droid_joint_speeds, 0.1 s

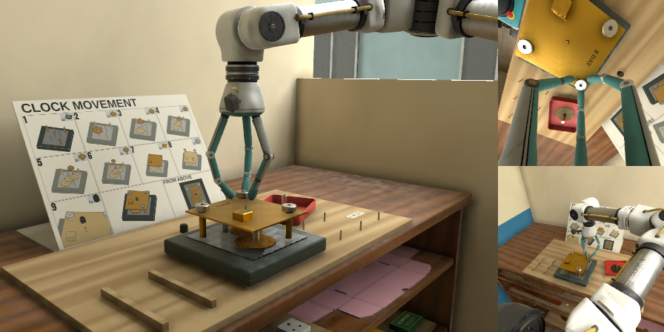R joints 115 27 -105 101 104 -80 71, 609 -54 101, 0 0 -100, 100 0 0, 30, tips 0 -21 200, 18 10 199, -18 11 200. Torso joints 259. Base. Camera 31 577 320, 65 -73 -20, -75 -67 0

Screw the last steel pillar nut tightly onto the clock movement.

[-0.05, 0.03, 0.11, 0.06, -0.12, -0.10, -2.02, 0.83, 0.000, 0.000, 0.000, 0.000, 0.000, 0.000, 0.000, 0.000, 0.000, -0.010, 0.000, 0.000, 0.00]
